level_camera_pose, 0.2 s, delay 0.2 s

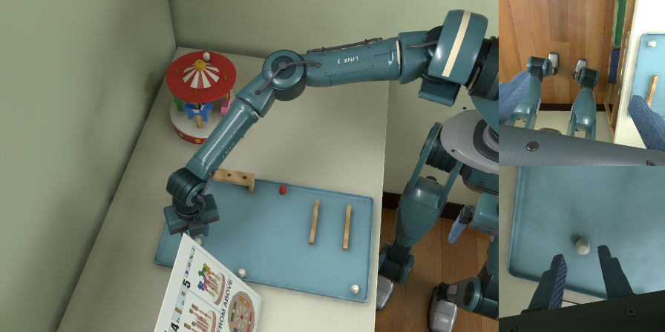R -133 1036 540, -1 100 2, 94 0 33, 36. L 420 810 392, 0 100 0, -91 0 40, 110. Base. Camera 1870, -1 82 58, 100 1 0
R467759385499600502594500533036 L605702348500600500409500540110 B500500500

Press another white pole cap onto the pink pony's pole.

R467767385499600502594500533036
